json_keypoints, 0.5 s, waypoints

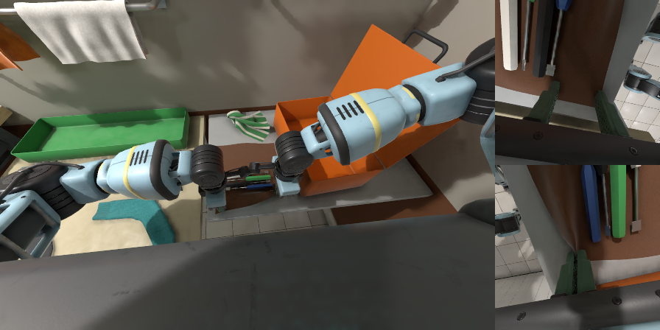R 390 -132 811, 2 -2 -100, 100 5 2, 3. L 381 59 797, 0 0 -100, -100 -3 0, 50. Base. Head -6 57. Camera 179 -7 1308, 54 -5 -84, -10 -99 0
{"right": {"points": [388.6, -130.5, 931.4, 379.2, -132.9, 811.2, 401.7, -131.9, 811.6]}, "left": {"points": [380.5, 59.3, 916.7, 346.0, 58.0, 796.6, 415.9, 59.9, 796.8]}, "base": [0.0, 0.0, 0.000], "head": [-0.101, 0.999]}

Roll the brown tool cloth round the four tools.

{"right": {"points": [388.6, -130.2, 931.1, 380.5, -132.6, 811.0, 400.4, -131.7, 811.3]}, "left": {"points": [380.5, 59.1, 910.6, 346.1, 57.9, 790.4, 416.0, 59.8, 790.7]}, "base": [0.0, -0.1, 0.000]}
